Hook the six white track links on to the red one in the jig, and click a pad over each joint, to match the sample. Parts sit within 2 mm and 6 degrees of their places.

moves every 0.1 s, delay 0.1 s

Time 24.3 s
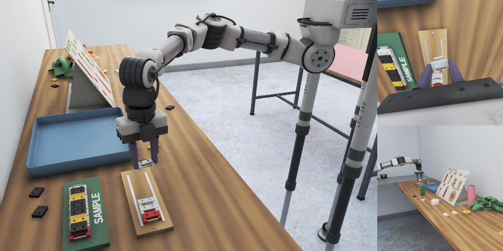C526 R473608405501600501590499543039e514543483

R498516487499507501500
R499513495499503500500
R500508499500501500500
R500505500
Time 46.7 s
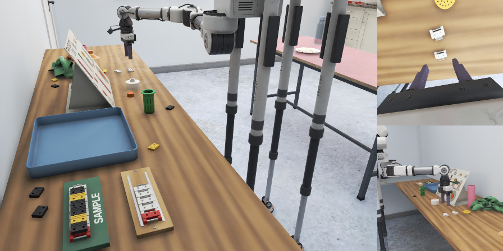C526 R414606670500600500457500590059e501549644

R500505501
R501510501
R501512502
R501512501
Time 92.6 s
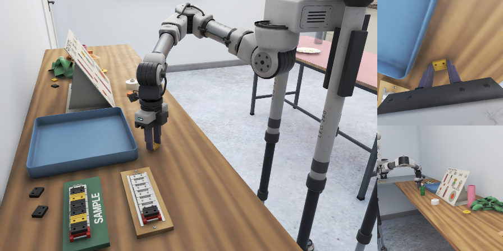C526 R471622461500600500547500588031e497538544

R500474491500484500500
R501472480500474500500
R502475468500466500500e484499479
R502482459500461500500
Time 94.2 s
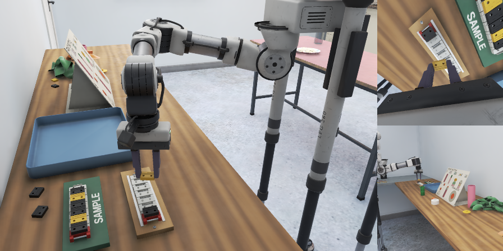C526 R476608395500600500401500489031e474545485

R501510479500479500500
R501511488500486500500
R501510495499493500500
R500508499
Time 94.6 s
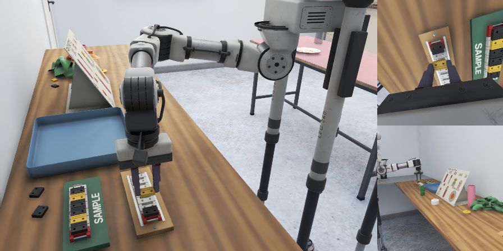C526 R476612389500600500406500467031e473549479

R499505500500499500500
hold
R500501500
hold
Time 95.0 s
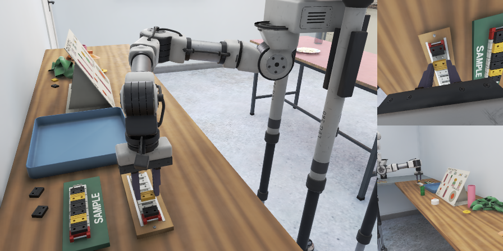C526 R476614389500600500406500466031e473549479

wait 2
R500503497500501500500
R501506495500502500500
R501508496
R500508498
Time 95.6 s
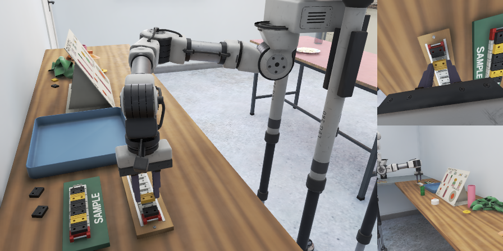C526 R476616387500600500405500468031e473551477

R500507500
R500506500
R500507500
R500507500
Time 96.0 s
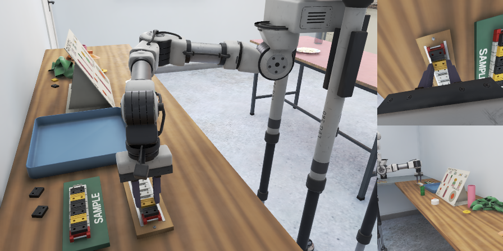C526 R476618387500600500405500468031e473552477

R500506500
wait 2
R500503500
R500500500
R500499500
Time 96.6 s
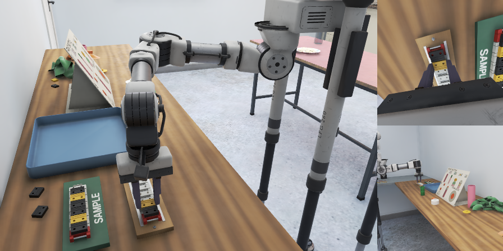C526 R476619387500600500405500468031e473552477

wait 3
R500500500500500500514
R500500500500500500512
hold
hold
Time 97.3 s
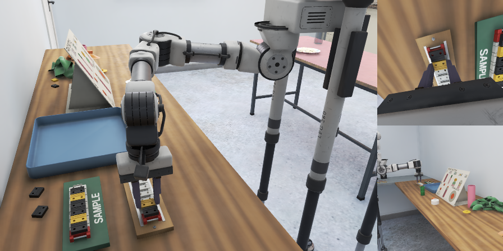C526 R476618387500600500405500468031e473552477

hold
hold
hold
hold
R500492500500499500508
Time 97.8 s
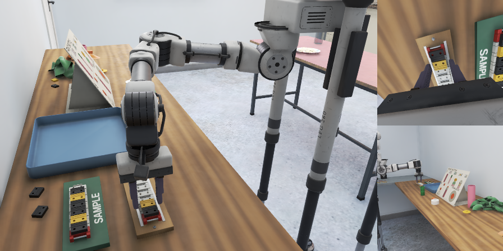C526 R476618387500600500405500468043e473552477

R498484500500498500500
R488479500500492501500
R476479500500485502500
R463483500500479502500
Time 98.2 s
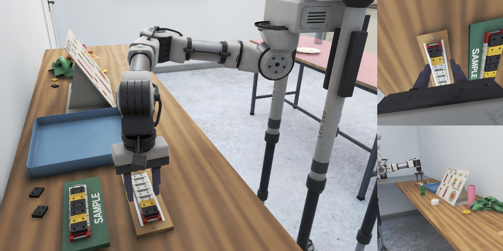C526 R471610387499600500410499457051e474548478

R455490501501475502500
R452496501501474502500
R452499501501474503500
R451500501501475503500
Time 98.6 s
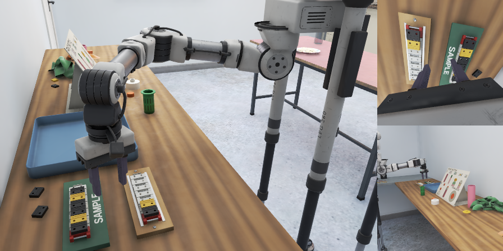C526 R451607387496600500433497426051e474549475

R451500500502475503500
R451501500502474503500
R451501500502474503500
R452502501502475503500
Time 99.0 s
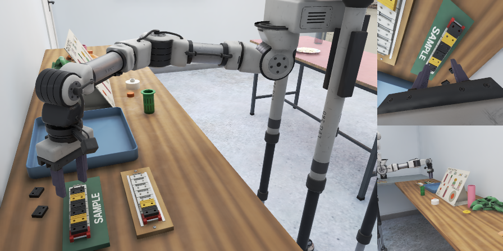C526 R430607387493600501465498406051e475551467

R456504500502476503500
R466508500502481502500
R477511500501487502500
R488512500501493502500
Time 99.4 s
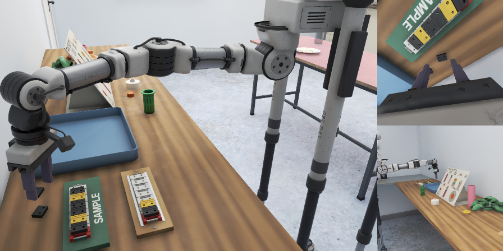C526 R415611387491600500493500400051e477554457

R496510500500497501500
R500506499
R500503500
R500502500
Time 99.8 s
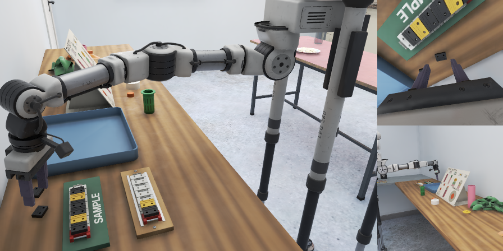C526 R414614387490599500495500400051e477556457

hold
hold
hold
R500507499
R499515498
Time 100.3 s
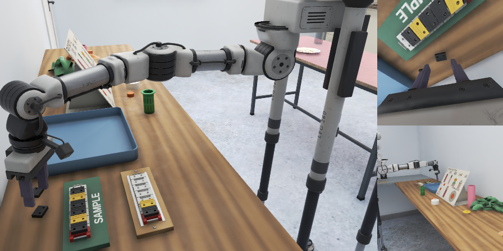C526 R414614387490599500495500400051e477557457

R499519498
R500517499
R500514499
R500512500
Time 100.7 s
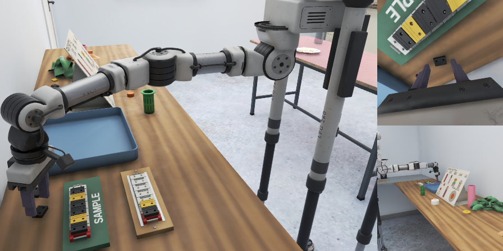C526 R414621386490599500495500400051e477560456

R500508500
R500504500
hold
hold
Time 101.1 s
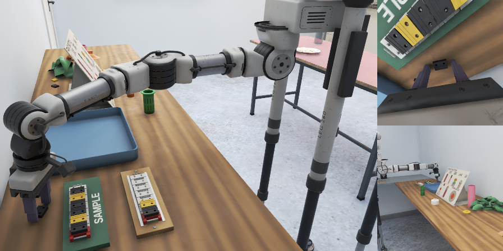C526 R414625386490599500495500400051e477561456

hold
R500500500500500500460
R500500500500500500460
R500500500500500500460
R500500500500500500460
R500500500500500500468
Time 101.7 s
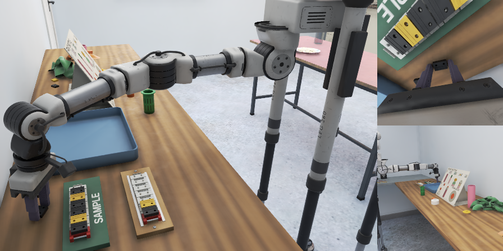C526 R414625386490599500495500400032e477561456

hold
R500496500
R500489500500501500500
R503478500500505500500
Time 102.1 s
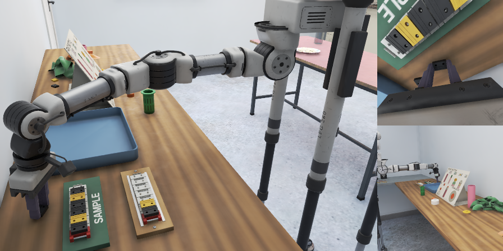C526 R414623386490599500495500400031e477560456

R507468501500510500500
R517467502500516500500
R532472504500521500500
R545482506500524499500
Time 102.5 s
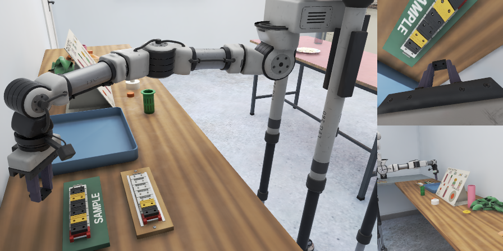C526 R422610387489599502472499404031e476552462

R551492507500526499500
R553499507500527499500
R553500507500527499500
R553500507500527499500e498497516
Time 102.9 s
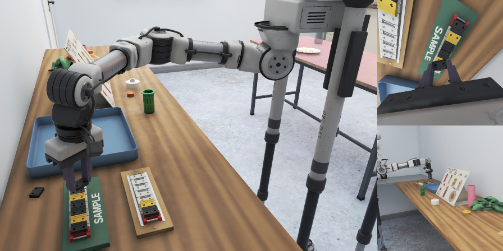C526 R447607391491599507434499425031e474548474

R554500506500527499500
R552501506500526499500
R549501506500525499500
R541504504500521498500
